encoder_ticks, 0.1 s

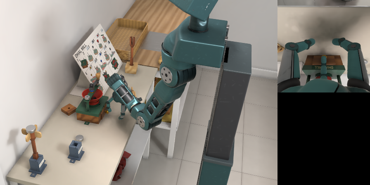R joints 38 18 90 -35 -94 -102, 391 -306 40, 15 0 -99, 50 86 7, 64, tips 0 -37 153, 31 18 153, -41 24 154. Torso joints 707. Base. Camera -33 1108 1229, 18 -79 -58, -97 -25 4
2480,2249,3073,1653,975,887,64,0,-37,153,31,18,153,-41,24,154,707,0,0,2048

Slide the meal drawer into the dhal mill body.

2496,2238,3163,1637,911,816,72,0,-38,153,34,19,153,-47,27,153,708,0,0,2048
